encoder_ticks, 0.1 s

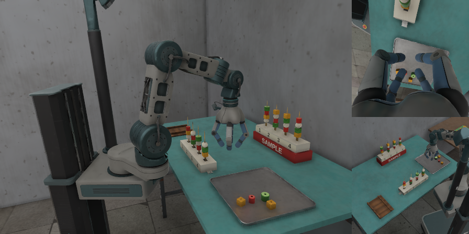R joints 40 -72 8 110 0 63 44, 471 78 175, -1 0 -100, 98 -18 -1, 42, tips 0 -31 157, 30 0 157, 0 30 157, -30 0 157. Torso joints 573. Base. Camera 354 -828 574, -10 95 -29, 99 9 -6
2498,1225,2134,3305,2044,2759,2545,42,0,-31,157,30,0,157,0,30,157,-30,0,157,573,0,0,2048

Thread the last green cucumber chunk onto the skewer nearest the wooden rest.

2526,1286,2190,3294,2044,2709,2535,41,0,-30,157,30,0,157,0,30,157,-30,0,157,573,0,0,2048
